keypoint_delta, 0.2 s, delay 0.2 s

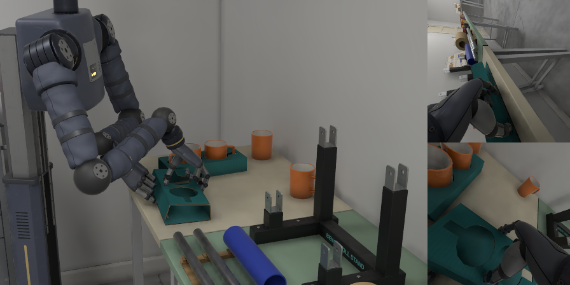R -90 711 1718, -21 98 -5, 95 22 24, 96, tips 15 -8 123, 24 103 125, 6 103 125, -10 41 66, -21 39 60. L -191 753 1733, 63 69 36, -40 -11 91, 47, tips 15 -4 123, 15 -88 124, 6 -43 74, -10 -40 66, -22 -39 60. Base. Camera 1622, 0 32 95, 100 0 0

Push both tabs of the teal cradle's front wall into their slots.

R495504497523509507495495500t501504501i500497501m500498501r500500500l500500500 L499512514515498490500504476t497499500i513497501m500500500r500500500l500500500 B500500500
